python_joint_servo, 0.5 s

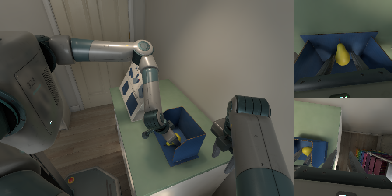R joints 75 44 -72 98 -106 94 51, 664 -268 964, 14 0 -99, 2 -100 0, 50. L joints 88 2 -122 101 -133 76 -56, 618 -42 825, 56 9 -82, -14 99 1, 67. Torso joints 736. Base. Camera 317 -427 1432, 26 76 -59, 95 -30 2
right.servo_j([1.315, 0.760, -1.260, 1.716, -1.849, 1.635, 0.881])
right.gripper.move(0.050)
left.servo_j([1.535, 0.027, -2.132, 1.759, -2.314, 1.320, -0.980])
left.gripper.move(0.067)
torso.move(0.736)
base.move(0.000, 0.000, 0.000)

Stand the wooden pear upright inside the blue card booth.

left.servo_j([1.470, -0.081, -2.281, 1.798, -2.640, 1.595, -0.725])
